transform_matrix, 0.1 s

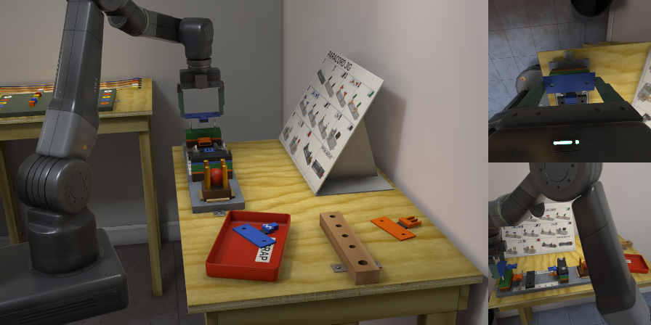R 501 313 936, 0 0 -100, 97 -26 0, 99. Base. Camera -15 -1214 1395, 36 86 -36, 92 -40 -2
matrix: 0.256 0.967 0.003 0.501 0.967 -0.256 0.000 0.313 0.001 0.003 -1.000 0.936; gripper: 0.099
base: 0.000 0.000 0.000

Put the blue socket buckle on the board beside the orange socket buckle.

matrix: 0.257 0.966 0.003 0.498 0.966 -0.257 0.000 0.303 0.000 0.003 -1.000 0.933; gripper: 0.093
